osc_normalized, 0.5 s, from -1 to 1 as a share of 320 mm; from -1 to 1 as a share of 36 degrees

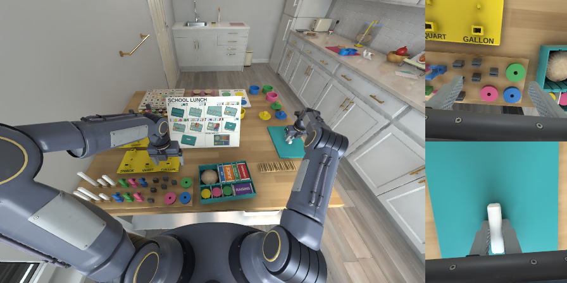R 644 -502 26, 20 0 -98, 1 -100 0, 17. L 399 177 161, 0 0 -100, 0 -100 0, 100. Base. Head -2 49. Camera 51 -3 692, 66 -2 -75, -3 -100 0

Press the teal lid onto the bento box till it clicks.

[-0.011, 0.006, 0.161, 0.001, 0.002, 0.007, 0.82, 0.001, 0.129, 0.000, 0.000, 0.000, 0.000, -0.81, 0.000, 0.000, 0.000, 0.000, 0.000]
